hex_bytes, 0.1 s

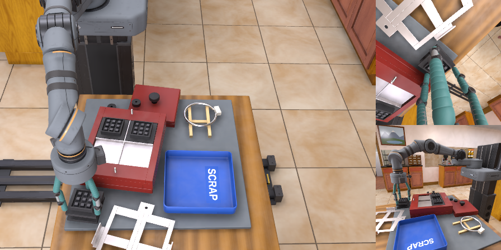R -228 981 633, 0 100 -1, -11 -1 -99, 84. Base. Camera 1895, 3 73 68, 100 -5 0

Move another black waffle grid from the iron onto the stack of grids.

8067E975C800800800572800800800
